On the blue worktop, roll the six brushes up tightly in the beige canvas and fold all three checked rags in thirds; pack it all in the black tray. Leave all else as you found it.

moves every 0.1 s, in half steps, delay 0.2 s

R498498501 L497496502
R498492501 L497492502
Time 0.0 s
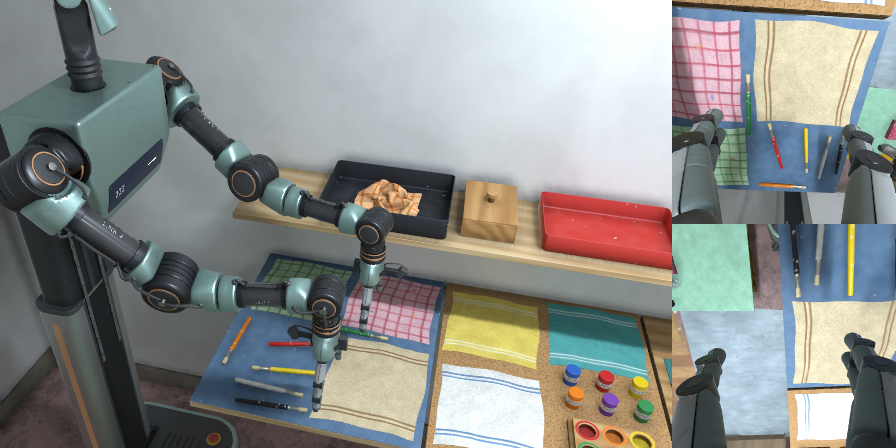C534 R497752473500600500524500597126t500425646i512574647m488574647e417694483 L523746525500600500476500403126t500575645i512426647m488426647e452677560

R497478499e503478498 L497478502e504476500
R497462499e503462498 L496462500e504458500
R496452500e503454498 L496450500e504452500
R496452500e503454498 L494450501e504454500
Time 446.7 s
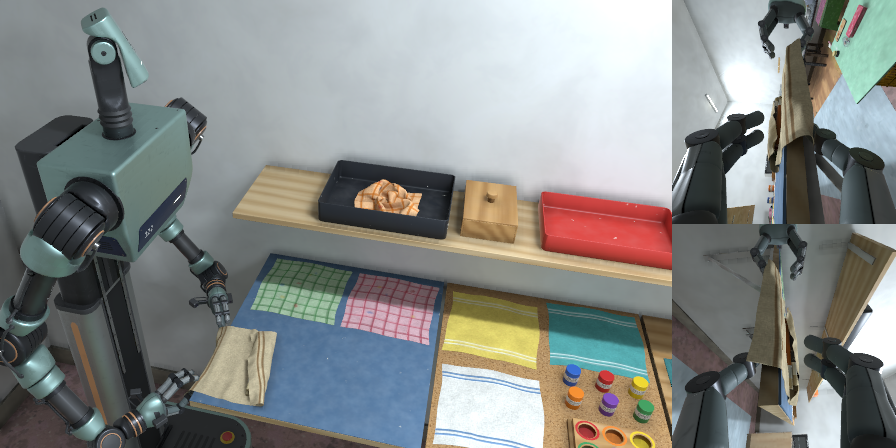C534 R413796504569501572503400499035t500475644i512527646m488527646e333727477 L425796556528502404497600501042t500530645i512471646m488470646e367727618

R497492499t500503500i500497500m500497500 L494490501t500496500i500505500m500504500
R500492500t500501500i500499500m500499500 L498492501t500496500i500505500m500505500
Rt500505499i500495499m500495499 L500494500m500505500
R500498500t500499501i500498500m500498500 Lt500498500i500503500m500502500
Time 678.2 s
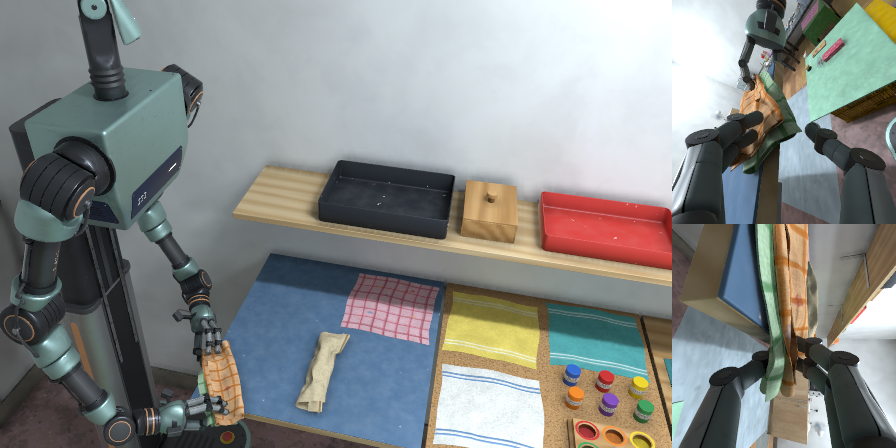C534 R434797484590524536524403506003t500491646i512513649m488510648e347713478 L417800533526530408448584513053t500534645i512468647m488461646e370711598

Rt500502499m500491499 Lm500500499
Rt500506497i500491496m500493497 Lm500502500
Rt500511495i500486496m500490495 Lm500503501
Rt500517492i500482494m500486493 Lm500504501
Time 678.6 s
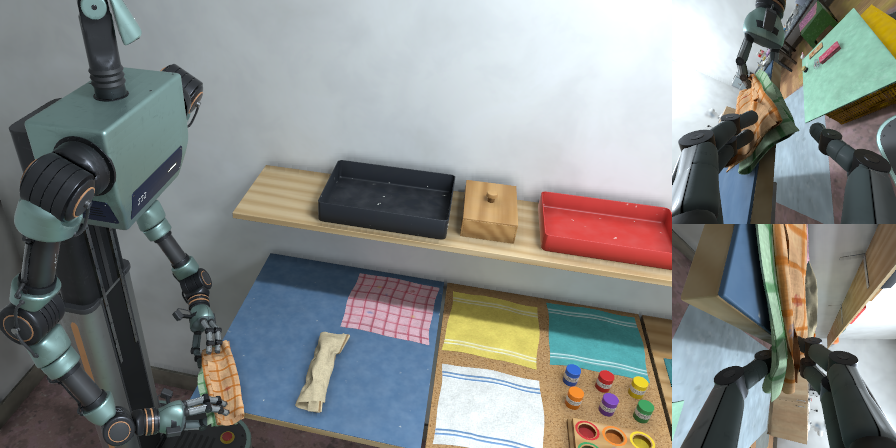C534 R434797484590524536524403506002t500491647i512513648m488508649e347713478 L417800533526532409445583513059t500538645i512463647m488459646e370710598

Rt500520490i500480492m500483492 Lm500505501
Rm500483492 L500500500m500505500
Rt500519490 Lm500505500
L500500500m500506500
hold
Lm500507500
hold
Lm500507500
Lm500507499
Lm500508499
hold
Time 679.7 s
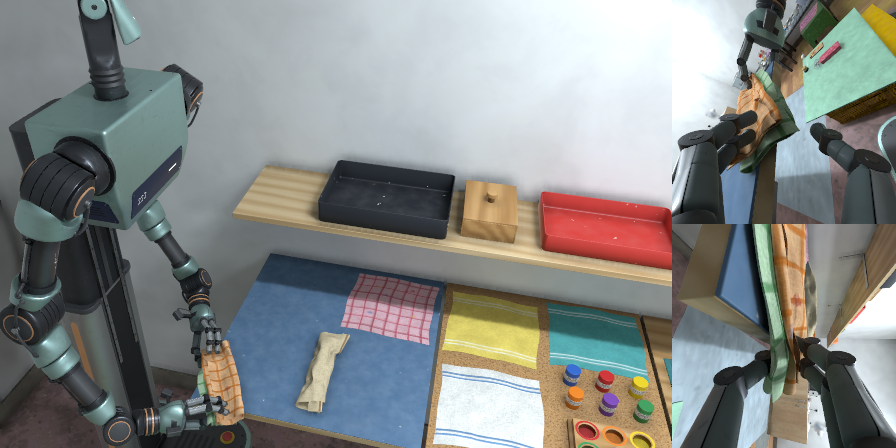C534 R434796484590524536524403506001t500492646i512512649m488509648e347713478 L417800533526531409446583513058t500538645i512463647m488462647e370710598

hold
Lm500508499
hold
Lm500509499
hold
hold
hold
Lm500509499
hold
Lm500510499
hold
hold
hold
hold
Lm500510499
hold
hold
hold
hold
Lm500511499
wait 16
L499498505i500501500m500511499
L500492512t500499500m500506500
L503490521500500496500t500495499i500504499
L508490530498500489500t500497500i500503500m500502500
L516488532496500486500t500497500i500503500m500503500
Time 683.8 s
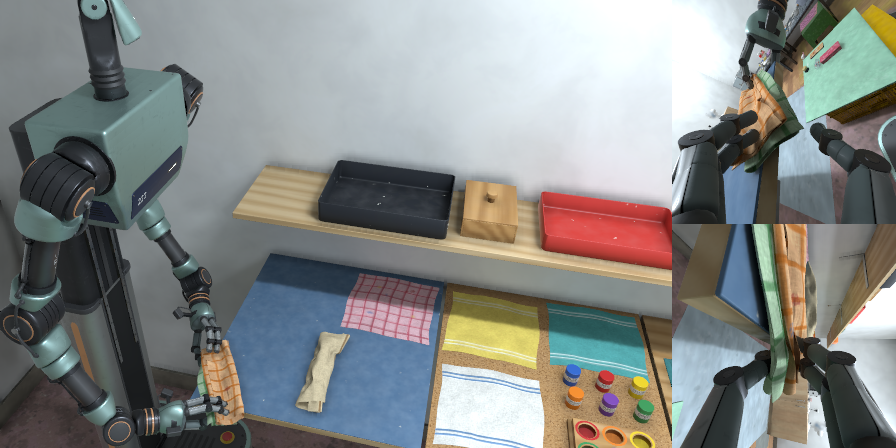C534 R434796484590524536523403506001t500492646i512512649m488509648e347713478 L417799534526531409446583513055t500537645i512464647m488466647e369710600

L524488530495500484500t500492499i500506499m500507499
L528488521493500481500t500499500i500501500m500501500
L526490508494500478500t500495499i500505499m500504499
L519494493495500480500t500498501i500502501m500501501
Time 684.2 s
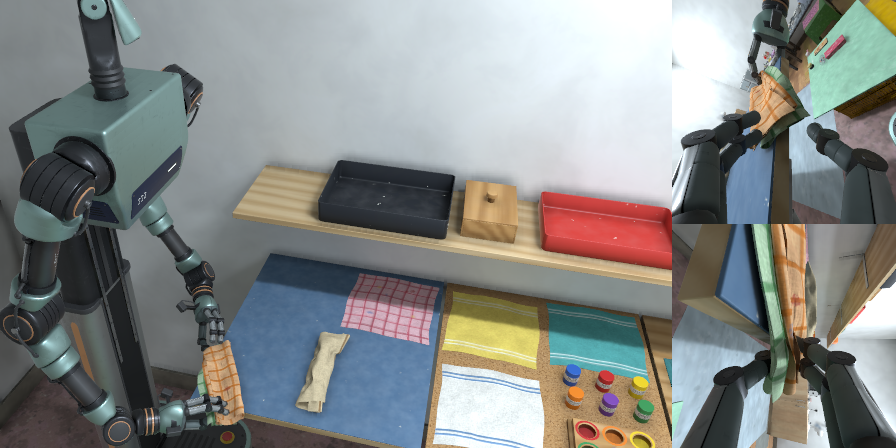C534 R434796484590524536524403506001t500492646i512512649m488509648e347713478 L421796541529526408456589511044t500531645i512469646m488471646e371710604

L511498482496500481500t500498500i500502500m500502500
L499500475497500488500t500493499i500505499m500506499
L494502473499500494500t500496500i500505500m500505500
L491504473498500497500m500504500
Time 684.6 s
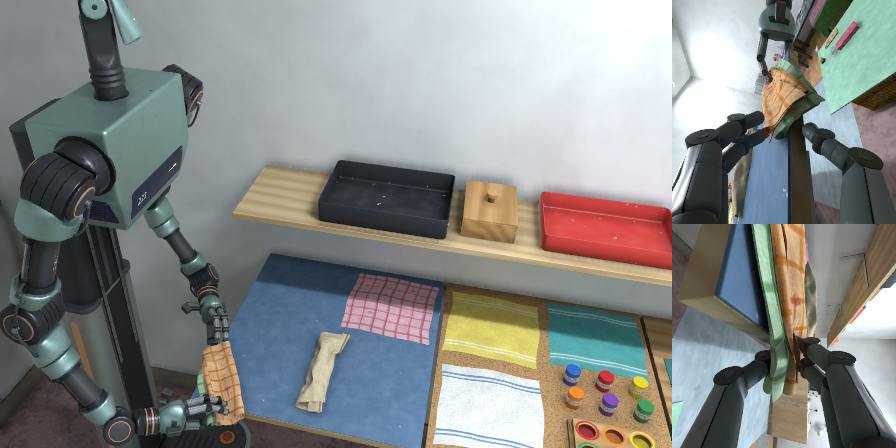C534 R434796484590524536524403506001t500492646i512512649m488509648e347713478 L424795539532518407470595508040t500529645i512471646m488472647e375712602

L491502473498500497500t500497501i500503501m500504501
L492502479500500496500t500497501i500504500m500504500
L494504485500500496500t500496500i500505500m500505500
L495504491500500496500t500495500i500505500m500505500
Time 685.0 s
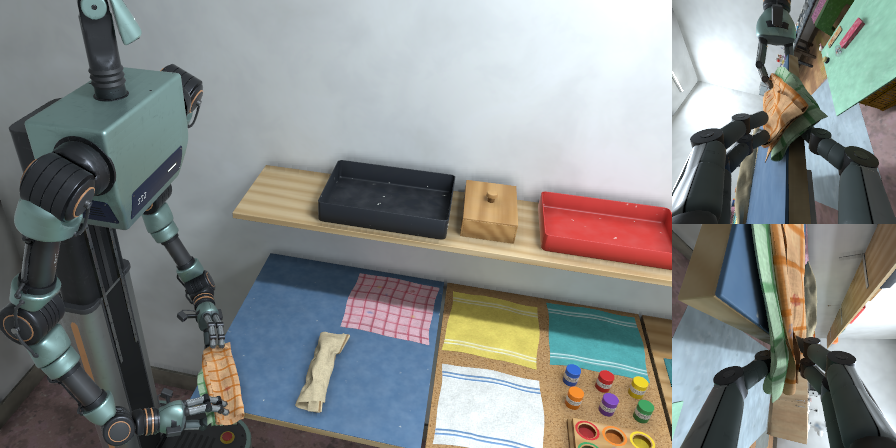C534 R434796484590524536524403506001t500492646i512512649m488509648e347713478 L422796534533516407473596507030t500524645i512476647m488478647e376713598

L496504498500502496500t500495500i500505500m500505500
L498504501499502494500t500496500i500505500m500505500
L499506503498500492500t500496500i500505500
Lt500497499i500502499m500503499
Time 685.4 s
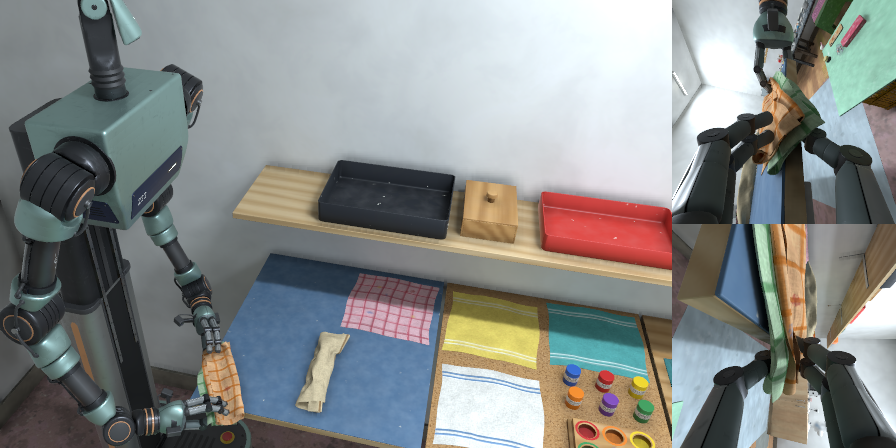C534 R434796484590524536524403506001t500492646i512512649m488509648e347713478 L421797532533514407477597507019t500518645i512481646m488483647e378714597

Lt500492497i500505498m500508497
L500500500t500487495i500509497m500513496
Lt500486494i500509497m500513495
Lm500514495
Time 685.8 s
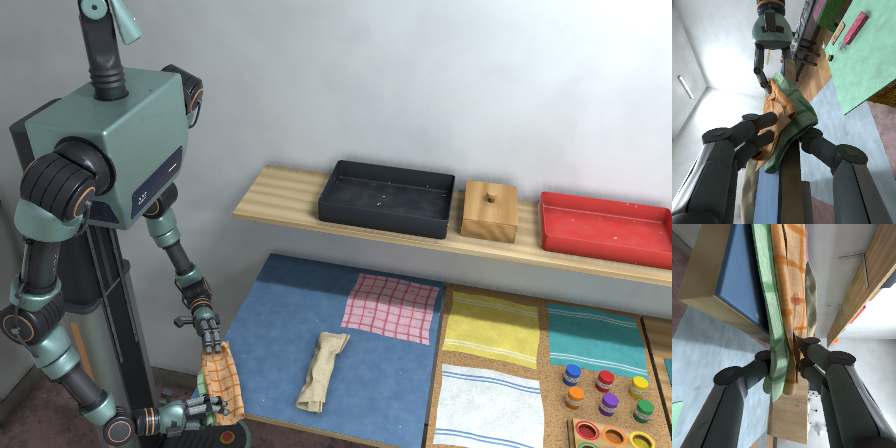C534 R434796484590524536524403506001t500492646i512512649m488509648e347713478 L421797532533512407479598506014t500516645i512486645m488483647e380714596

Lt500487495i500504498m500513495
Lt500488496i500503499m500512496
Lt500489496
Lt500490496i500502499m500511496
Lt500499500i500496502m500503499
Li500495502
